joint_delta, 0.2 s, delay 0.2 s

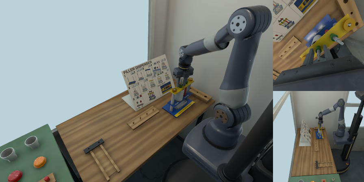R joints 17 18 105 0 57 8, 396 -100 208, 0 -1 -100, -41 -91 0, 34. Torso joints 527. Base. Camera -39 610 778, 62 -49 -62, -64 -77 -3

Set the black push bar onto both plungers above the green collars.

R494415444500639524516 B500500500
